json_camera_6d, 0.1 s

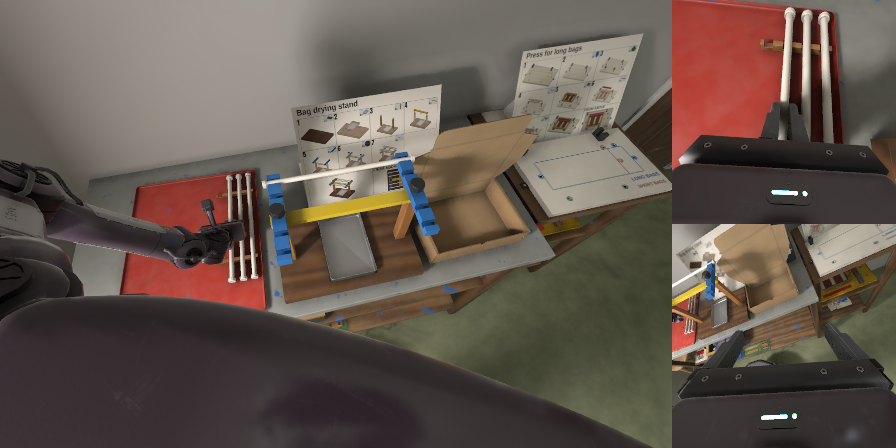R 580 170 365, -21 -33 92, 96 9 25, 110. L -313 0 903, -13 -25 96, 98 -16 10, 11. Base. Head 17 60. Camera 806, 0 -50 -87
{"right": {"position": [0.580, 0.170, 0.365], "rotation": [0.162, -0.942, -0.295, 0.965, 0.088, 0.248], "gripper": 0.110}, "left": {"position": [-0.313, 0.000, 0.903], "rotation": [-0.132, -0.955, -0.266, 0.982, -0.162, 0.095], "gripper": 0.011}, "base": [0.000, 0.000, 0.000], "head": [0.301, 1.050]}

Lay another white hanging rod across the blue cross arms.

{"right": {"position": [0.580, 0.170, 0.364], "rotation": [0.161, -0.941, -0.296, 0.965, 0.087, 0.248], "gripper": 0.110}, "left": {"position": [-0.313, -0.001, 0.902], "rotation": [-0.132, -0.954, -0.267, 0.982, -0.163, 0.094], "gripper": 0.000}, "base": [0.000, 0.000, 0.000], "head": [0.300, 1.050]}
